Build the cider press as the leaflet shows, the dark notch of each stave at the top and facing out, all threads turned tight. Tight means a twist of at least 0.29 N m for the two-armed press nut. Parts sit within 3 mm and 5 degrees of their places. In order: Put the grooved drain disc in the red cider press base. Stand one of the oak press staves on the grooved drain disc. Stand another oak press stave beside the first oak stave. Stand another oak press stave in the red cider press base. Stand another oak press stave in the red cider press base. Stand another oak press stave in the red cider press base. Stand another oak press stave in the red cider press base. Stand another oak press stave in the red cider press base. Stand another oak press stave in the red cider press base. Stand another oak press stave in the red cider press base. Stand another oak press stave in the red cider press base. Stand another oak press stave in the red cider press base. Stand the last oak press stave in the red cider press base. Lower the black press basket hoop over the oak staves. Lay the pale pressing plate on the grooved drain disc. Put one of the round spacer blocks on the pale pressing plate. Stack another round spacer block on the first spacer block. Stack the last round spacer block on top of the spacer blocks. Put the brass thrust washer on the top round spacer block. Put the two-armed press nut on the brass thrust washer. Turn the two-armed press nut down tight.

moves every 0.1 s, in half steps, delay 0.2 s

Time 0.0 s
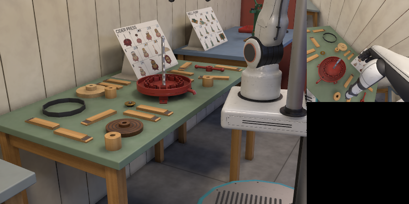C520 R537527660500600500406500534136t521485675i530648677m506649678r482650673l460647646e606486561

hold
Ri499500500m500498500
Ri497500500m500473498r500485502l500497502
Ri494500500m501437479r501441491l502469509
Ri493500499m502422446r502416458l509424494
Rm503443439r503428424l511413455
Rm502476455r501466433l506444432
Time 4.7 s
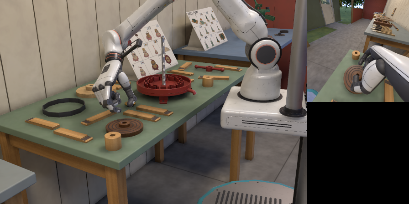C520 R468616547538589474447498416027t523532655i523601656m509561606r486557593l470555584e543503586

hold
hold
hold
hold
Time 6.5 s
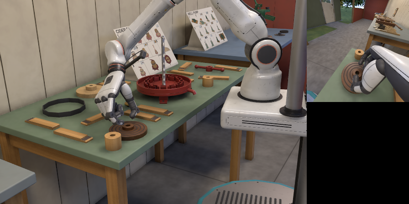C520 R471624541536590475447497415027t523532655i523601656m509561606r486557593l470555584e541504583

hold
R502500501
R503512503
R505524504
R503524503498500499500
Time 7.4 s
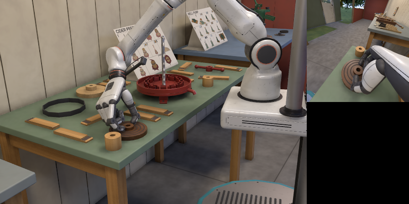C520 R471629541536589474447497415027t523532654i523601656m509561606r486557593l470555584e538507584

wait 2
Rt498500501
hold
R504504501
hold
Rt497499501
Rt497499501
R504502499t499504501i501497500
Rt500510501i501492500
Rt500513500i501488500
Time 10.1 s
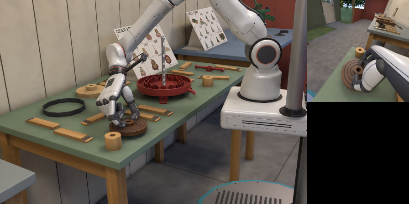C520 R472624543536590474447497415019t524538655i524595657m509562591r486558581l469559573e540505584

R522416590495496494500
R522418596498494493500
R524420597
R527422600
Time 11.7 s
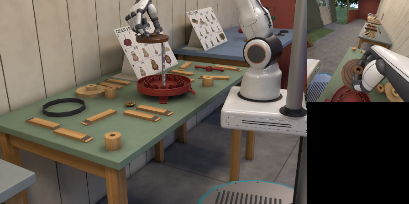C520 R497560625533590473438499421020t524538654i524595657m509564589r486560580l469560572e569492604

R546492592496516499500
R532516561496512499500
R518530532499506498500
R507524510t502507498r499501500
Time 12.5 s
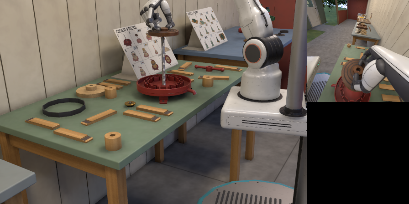C520 R508560648528590466428496431020t525538654i524594657m509564589r485561580l469560572e573494615

hold
R501498496
hold
hold
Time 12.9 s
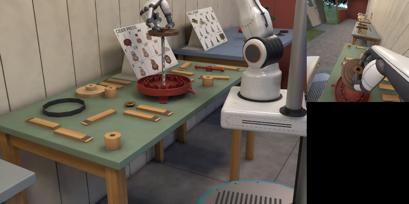C520 R508560648528590466428496431020t525538654i524594657m509564589r485561580l469560572e573494615

hold
hold
R502496499502502499500
R503498497
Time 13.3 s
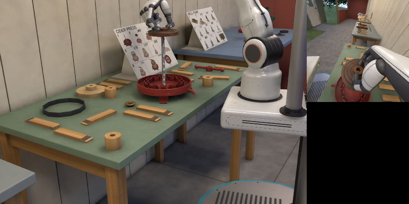C520 R508560647528590466428496431020t525538654i524594657m509564589r485561580l469560572e573494614

R501502496
R501506498
R500506500
R502506499
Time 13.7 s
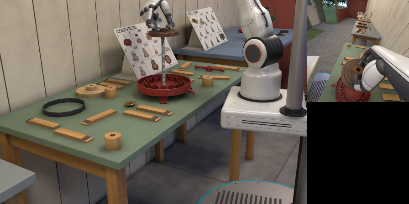C520 R508560647528590467427498432020t525538654i524594657m509564589r485561580l469560572e573494614

R502508499
R501508498
R501508498
R502506499
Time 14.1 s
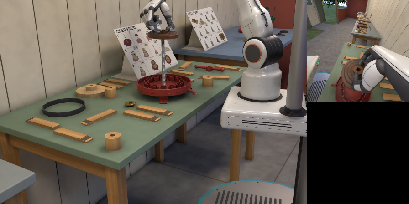C520 R508562647528590467427498432020t525538654i524594657m509564589r485561580l469560572e573494614

hold
hold
R502516499
R502538499
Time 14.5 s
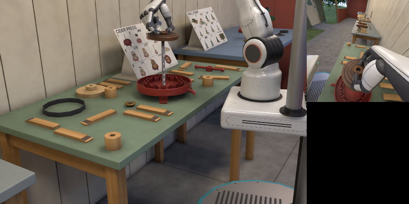C520 R508564647528590467427498432020t525538654i524594657m509564589r485561580l469560572e573494614

R502554499
R502560501
R502564499
R502564499
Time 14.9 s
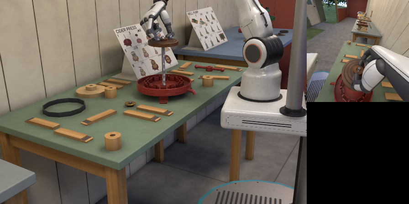C520 R508573647529590467427498432020t525538654i524595657m509564589r485561580l469560572e572495615

R502564499
R501564498
R501564496
R501562498
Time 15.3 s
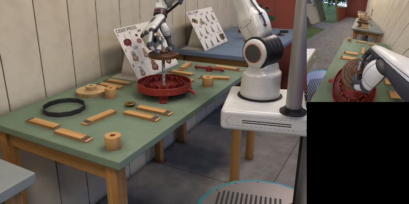C520 R507587647529590466427498432020t525538654i524595657m509564589r485561580l469560572e569497618

R501564498
R501564498
R502562499
R501560498
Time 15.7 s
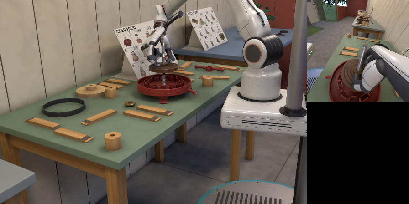C520 R507601647529590466427498431020t525538654i524595657m509564589r485561580l469560572e566500622

R501554498
R501542498
R502524499
hold
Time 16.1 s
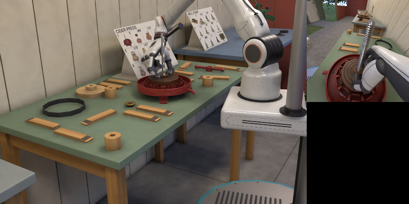C520 R507614647529590466427498432020t525538654i524595657m509564589r485561580l469560572e563504626

hold
hold
hold
R501502498
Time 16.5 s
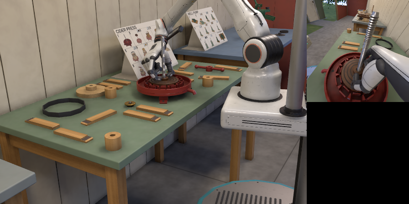C520 R507616647528590467427498432020t525538654i524594657m509564589r485561580l469560572e562505627

R501504498
R501506498
R501508498
R502510499
R502508499
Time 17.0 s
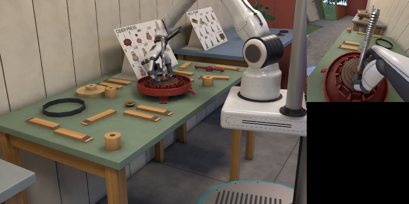C520 R507618647528590467427498432020t525538654i524594657m509564589r485561580l469560572e562506627

hold
R502498499
hold
R501498498
hold
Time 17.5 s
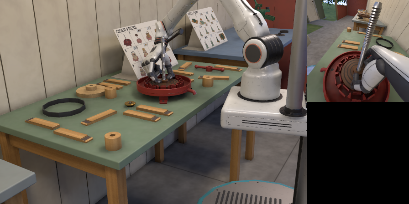C520 R507619647528590467427497432020t525538654i524594656m509564589r485561580l469560572e562506628

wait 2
Rt500505499i501494498
R502496499t500502499i500498499
Rt500499500i500501500
Rt500499500
R501498498t500498500i500502500
Rt500498500i500502500
Rt499495501i499505500m500499502r500499502l500499502
Rm500499508r500498506l500500504
Rt499498500m500497511r500498505l500498504
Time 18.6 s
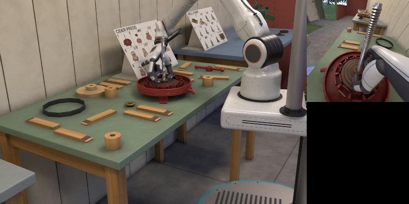C520 R507619647528590467427498432024t525535655i524597657m509564589r485561580l469560572e562506628

R502496501m500498510r500498509l501497507
R499486502m500500508l501498505
R497474503m500501505r500499506l501500504
R491462510r500500503l501500502
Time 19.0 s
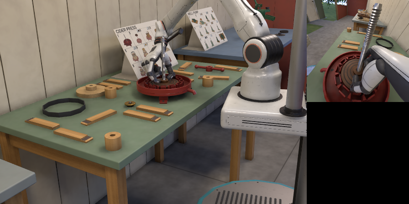C520 R507619647528590467427498432028t524532655i523601657m509561600r486558586l469557577e562506628

R484456518t500501500m500500502r500500503l500500502
R476448526
R471444529500498500500l500499502
R465442519504494501500
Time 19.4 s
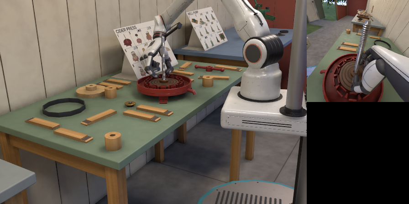C520 R505611650528590467427498432028t524532655i523601657m509562605r486557592l469557582e562505627

R465448500507490504500l501499501
R461466462515478513500l501500501
R461490426522466519500
R467508397522464523500
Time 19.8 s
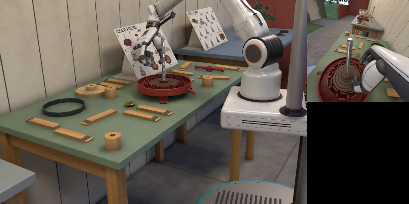C520 R497600654528591471430498429027t524532655i523601657m509562605r486557594l469556584e560506626

R480520382520468525500
R499526375514480523500
R517530376507492519500
R530532384504500516500
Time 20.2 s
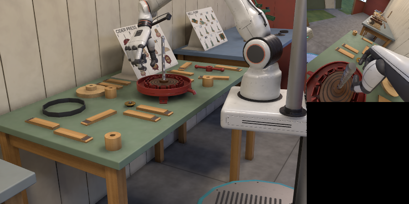C520 R489601635518598492450502413027t524532655i523601657m509562606r486557594l470556584e562497611

R536536383500506515500
R539540386498510514500
R541544393498510514500
R540554405499510512500
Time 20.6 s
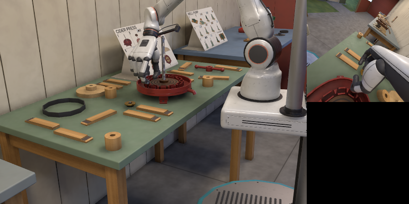C520 R493609609507600498452501412027t524533655i523601657m509562606r486557594l470556585e572489597

R535562421500510508500
R524560453498506506500
R514550479
R507528496
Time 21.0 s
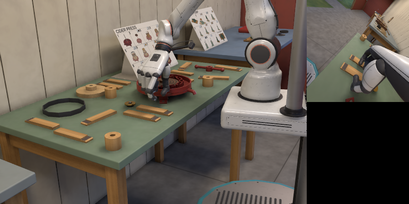C520 R500621588500600498446499416027t524533655i523601657m509562606r486557594l470556585e580486589

hold
hold
hold
hold
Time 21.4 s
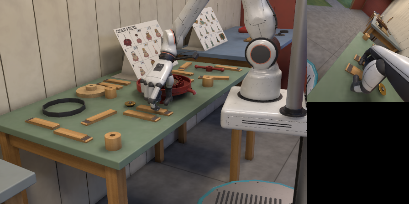C520 R501628586498600498445497416027t524533655i523601657m509562606r486557594l470556585e577486590

hold
R499500502
hold
hold
hold
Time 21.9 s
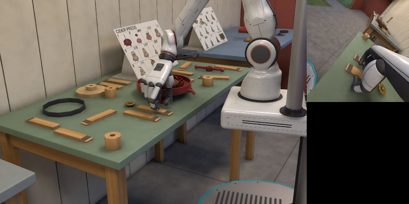C520 R501628586498600497445497416027t524533655i523601657m509562606r486557594l470556585e577487591

R501504502
R503514505
R503520503500502500500
R502518501
R502512501
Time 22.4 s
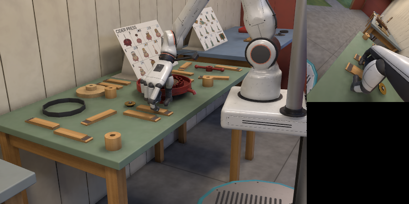C520 R501629586498600497445497416027t524533655i523601657m509562606r486557594l470556585e575487591

R502506501
R502504501
R502504501
R500504500
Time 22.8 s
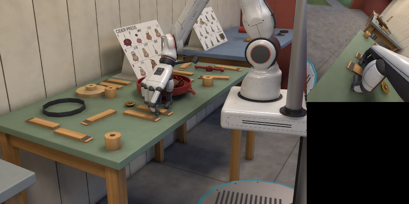C520 R501633586498600497444497417027t524533655i523601657m509562606r486557594l470556585e573488592

R500504500
R502504501
R502506501
hold
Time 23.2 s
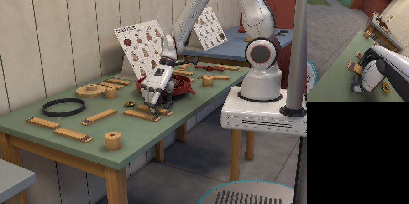C520 R501633586498600497445497417027t524533655i523601657m509562606r486557594l470556585e572488593

R502504501
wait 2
Rt501507500i501494500
Rt501513500i502489500
Rt501513500i502488500
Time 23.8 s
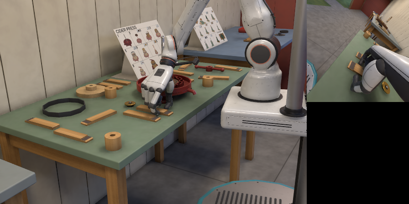C520 R501634586498600497444496417027t524533655i523601657m509562606r486557594l470556585e572488593

Rt500509500i501488500
R502504501t500498499i500498499m500500499r500500499
Rt500504496i501492495m500500496r500500496l500500497
Rt501511494i502487493m500499495l501500496
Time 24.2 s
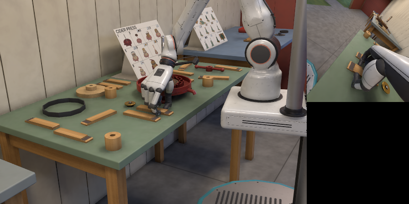C520 R501633586498600497444496417015t524541656i524593658m509562606r486557594l470556585e572488593

Rt501513495i502487494m500500495r500500496l501501496
Rt502515496i503486495m500500495r500500496l501501496
Rm500500495r500500496
R502504501m500500496r500501496l501501497
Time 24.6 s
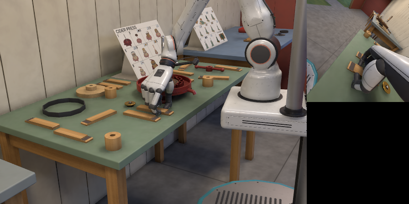C520 R501634586498600497444497417015t524540653i525592655m509561600r486557589l470556580e572488593

Rm500500496r500501496l500501497
Rm500500496r500501496l500501497
hold
Rm500501496r500501497l500501497
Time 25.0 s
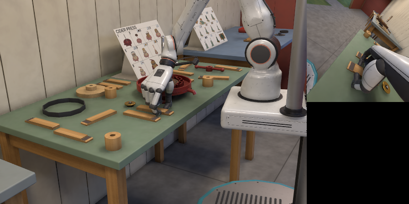C520 R501634586498600497444497417015t524540654i526592656m509562594r486558584l470558576e572488593

hold
Rm500502498r499502498l500501498
hold
hold
